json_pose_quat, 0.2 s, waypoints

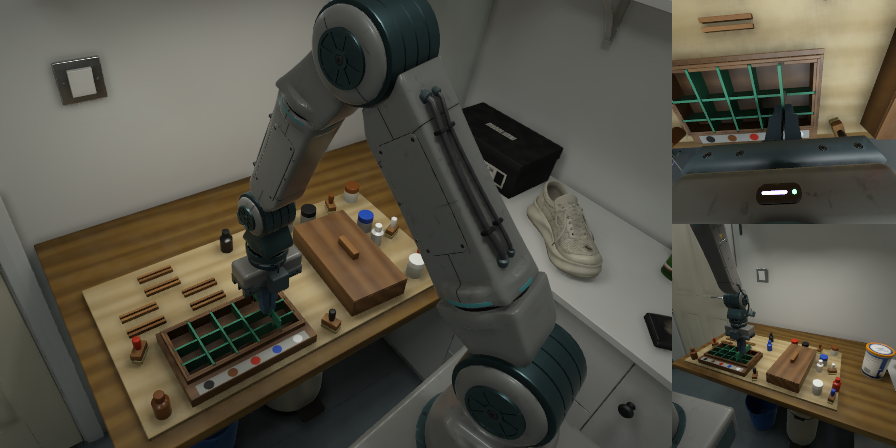R 475 33 72, 0 0 -100, -10 -100 0, 2. Base. Camera -8 389 787, 52 -55 -65, -67 -74 9
{"arm": {"position": [0.475, 0.033, 0.072], "rotation": [0.000, -0.999, 0.048, 0.000], "gripper": 0.002}, "base": [0.000, 0.000, 0.000]}

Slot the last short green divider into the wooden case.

{"arm": {"position": [0.475, 0.033, 0.067], "rotation": [0.000, -0.999, 0.052, 0.000], "gripper": 0.000}}
